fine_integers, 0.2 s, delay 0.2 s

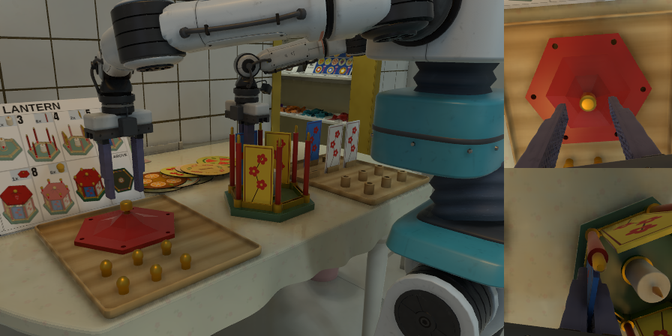R 546 -1 96, 0 -1 -100, -100 7 0, 3. L 561 354 102, 0 0 -100, 0 -100 0, 56. Base. Camera -203 745 391, 67 -69 -28, -71 -70 1
54599,-53,9566,21384,-22969,68,342,56082,35371,10200,-31386,-42,52,5579,0,0,0

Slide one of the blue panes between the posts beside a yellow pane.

54601,-50,9138,21403,-22951,74,1841,56063,35403,10196,-31387,-43,49,5579,-1,-2,1
